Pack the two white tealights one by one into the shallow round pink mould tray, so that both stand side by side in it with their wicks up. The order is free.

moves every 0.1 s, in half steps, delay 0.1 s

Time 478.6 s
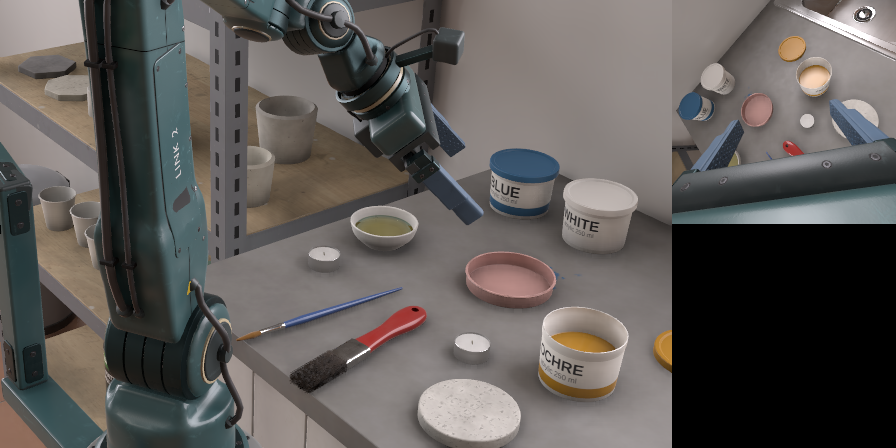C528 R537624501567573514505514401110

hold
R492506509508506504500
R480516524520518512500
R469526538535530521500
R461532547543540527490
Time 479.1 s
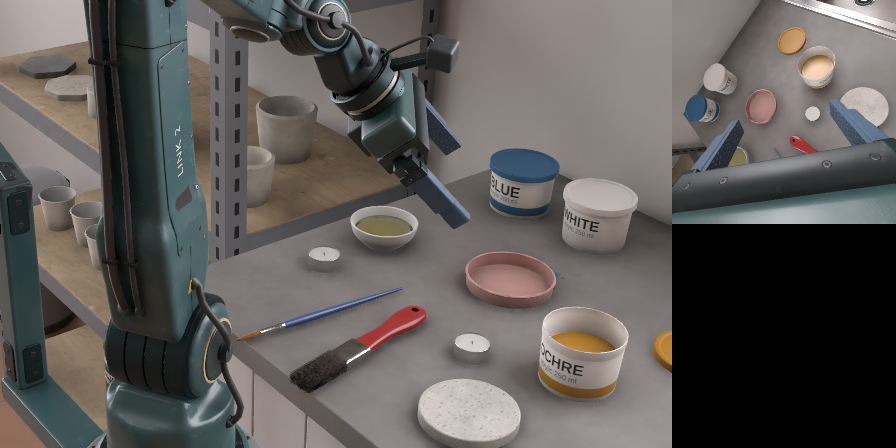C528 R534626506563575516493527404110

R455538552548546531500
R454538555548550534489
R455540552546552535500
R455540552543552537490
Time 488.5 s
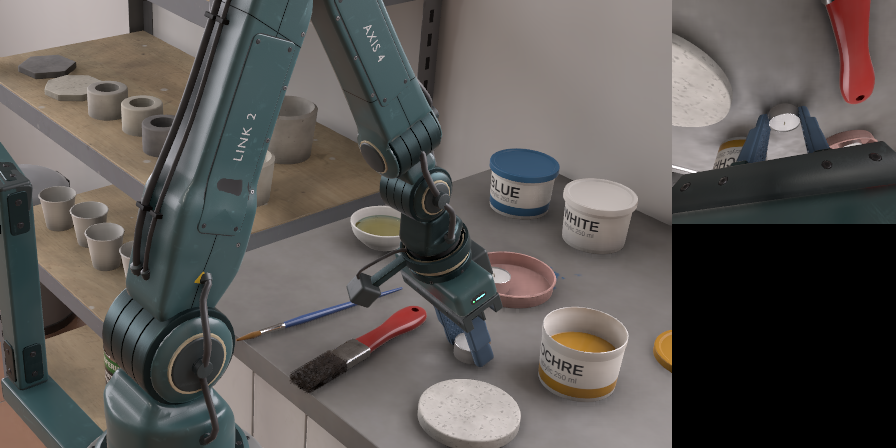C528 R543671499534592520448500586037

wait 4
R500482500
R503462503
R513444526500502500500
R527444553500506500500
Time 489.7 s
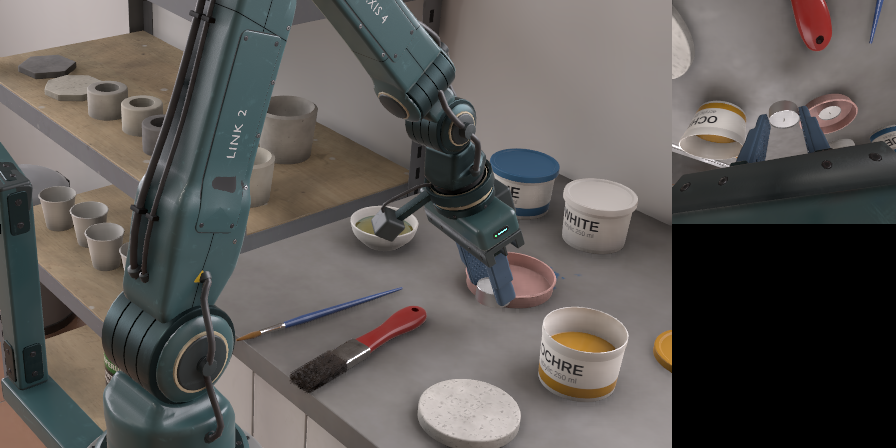C528 R550659513535592519452500588038

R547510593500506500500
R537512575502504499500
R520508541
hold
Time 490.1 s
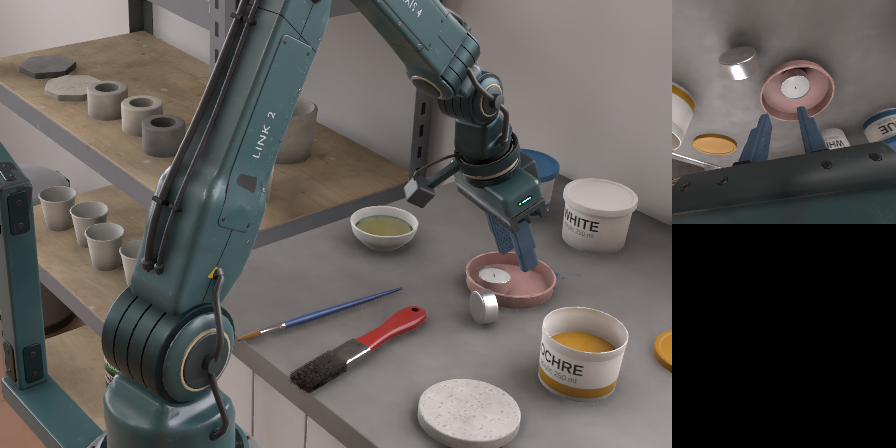C528 R560661532536592517456500590034

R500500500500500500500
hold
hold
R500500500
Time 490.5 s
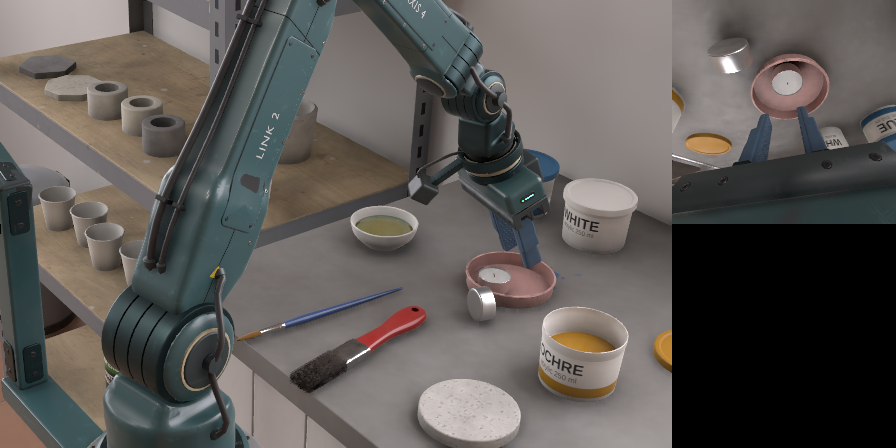C528 R560661533536592517456500590034

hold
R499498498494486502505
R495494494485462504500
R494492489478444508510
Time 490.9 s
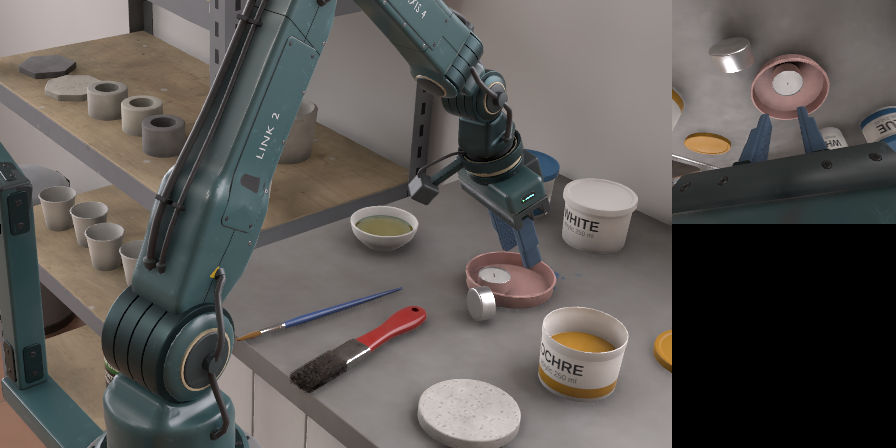C528 R560661533535592517453501588034

R494492489476436509500
R494494489479434509504
R493494488482434509500
R491494489485434510505
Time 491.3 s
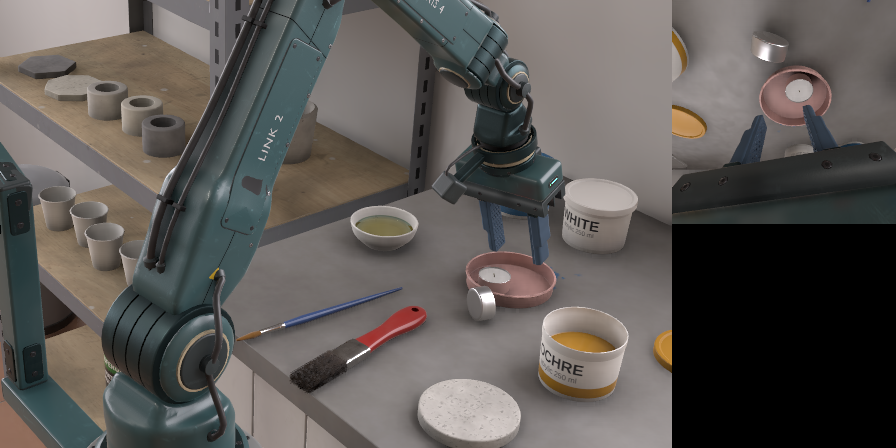C528 R559659531521597515417509555048

R493494488486432511500
R493494488489430512500
R493494488492430512500
R493496488494432512500
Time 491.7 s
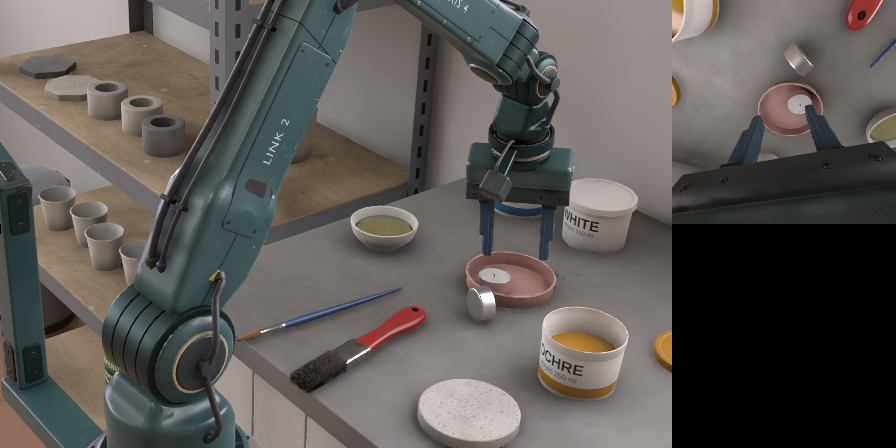C528 R557658528508599513401506515053

R492498486494432512500
R492496486497432513500
R492498486501432514500
R492498486504432515500
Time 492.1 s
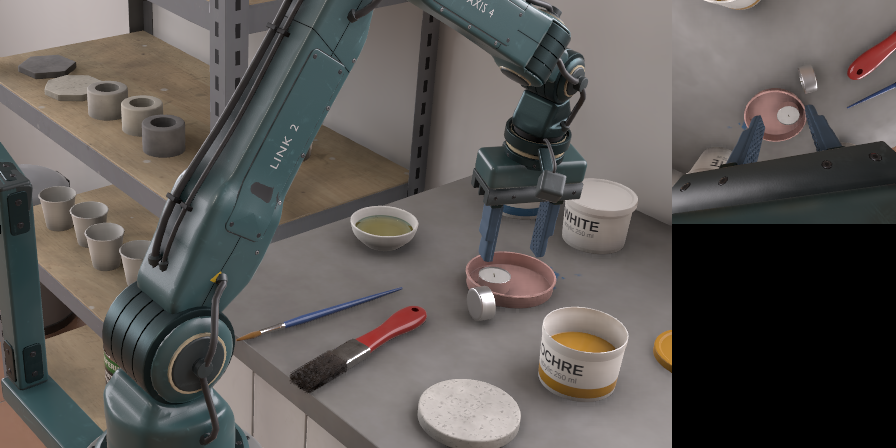C528 R555657525492599510408496461053

R492498486506432513500
R492500486508432514500
R493500485510432515500
R493500485513434516500
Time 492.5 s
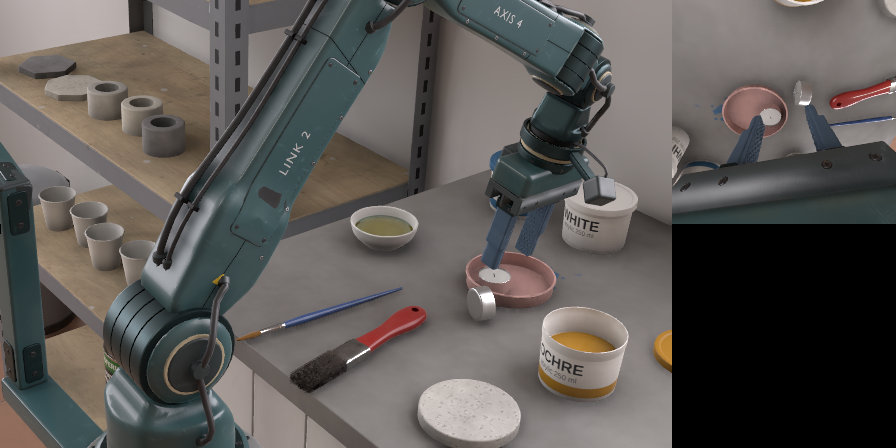C528 R554657522477597507438491422053

R492502486514434517500
R493504488517436517500
R493506488521436519500
R494508489524438520500
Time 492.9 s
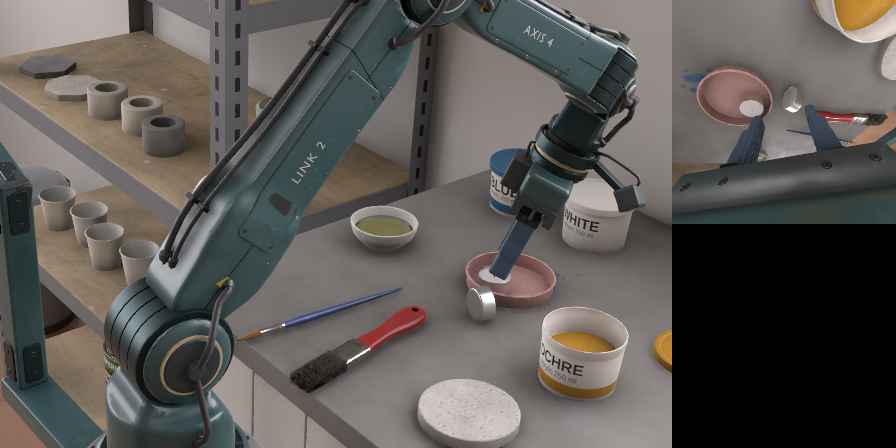C528 R552657520464593503481496402053

R494508492524438520500
R495510494525442518500
R495512494525446518500
R495510497518460513500
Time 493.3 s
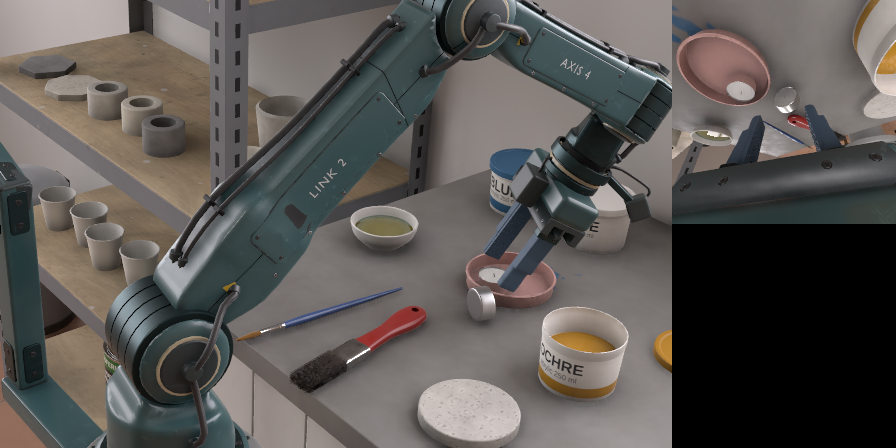C528 R551659518452588501518511402053

R497506500
R500502500503496503500
hold
hold
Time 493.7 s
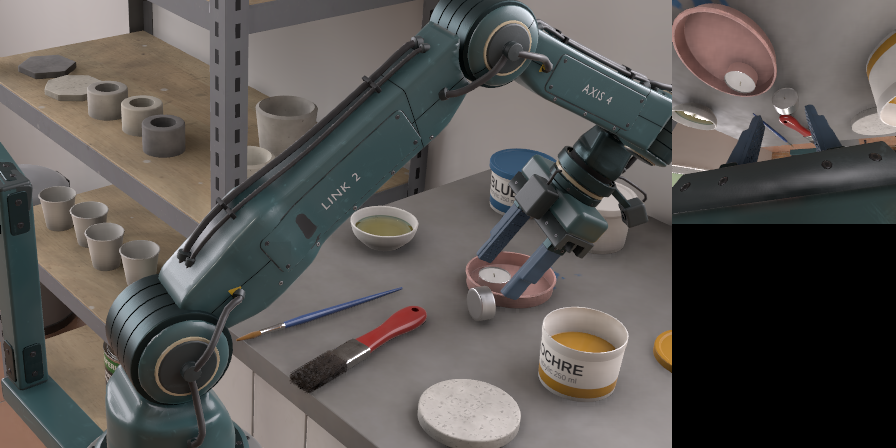C528 R551660518447585499534521408053

hold
R493518501
R490534500
R490536500
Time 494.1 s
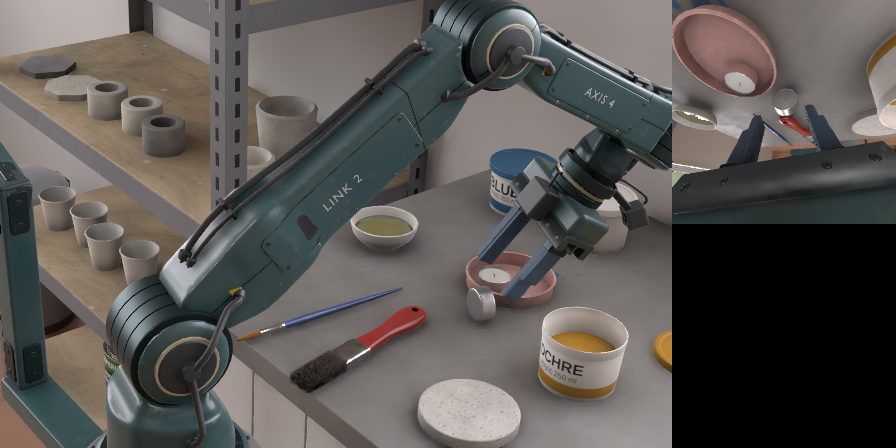C528 R550662518446584499534521408053

R493530501
R494522499
R494516499500498497481
R497510500
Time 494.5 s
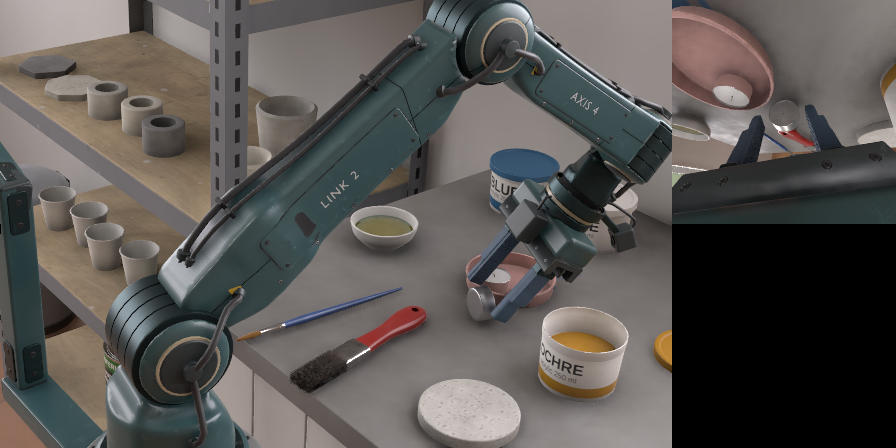C528 R548668518446584499534521408053

R498506501500500500500
hold
hold
hold
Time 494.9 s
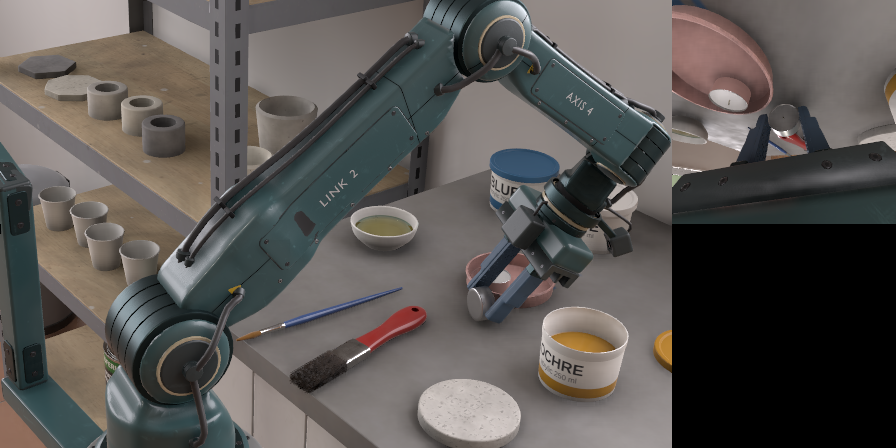C528 R548669518447585499535521409037

R500500500
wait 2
R500480500
R500462500500500497500
R504456505506502485500
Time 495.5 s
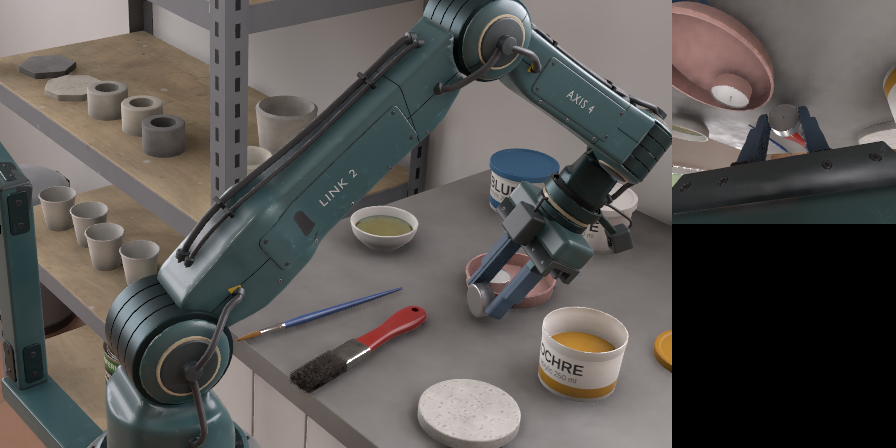C528 R548666518447585499535521409037

R506460508511502473500
R511466514515504462500
R518474522519504451500
R522482531522504444500
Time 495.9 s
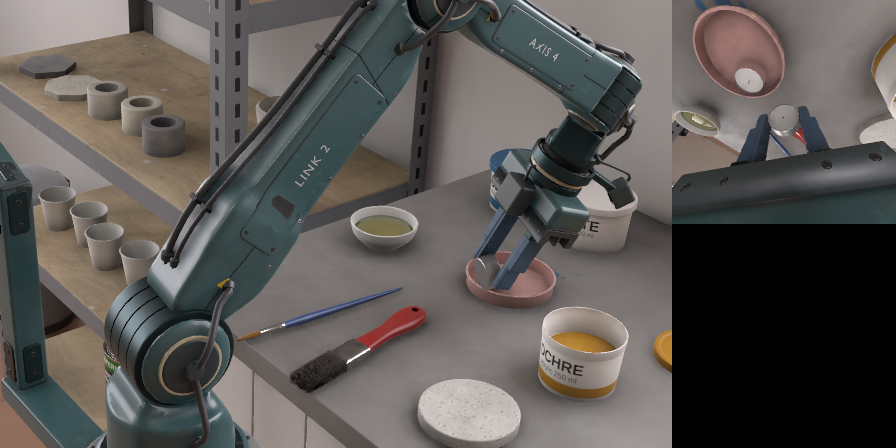C528 R550659520466594508537521409037

R527488537522504438500
R530492540521506434500
R531496542521506434500
R528498541521506434500
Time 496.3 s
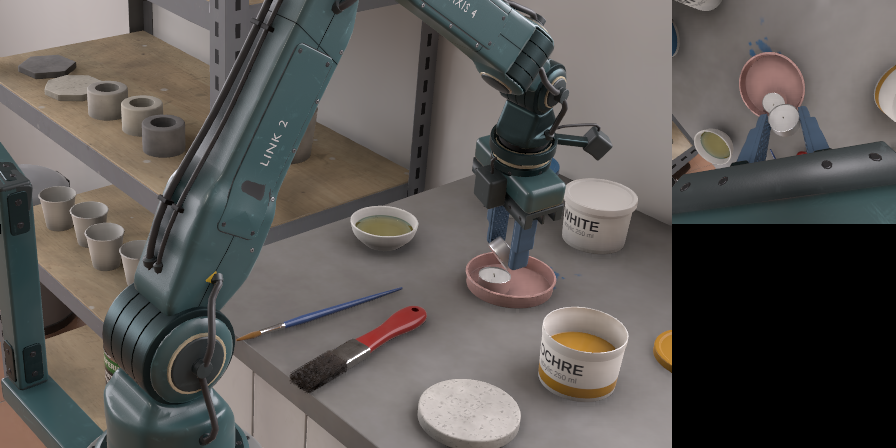C528 R555657528509597523543517411037

R527502540520506432500
R525506537520506435500
R524512530517506438500
R520516522516508441500
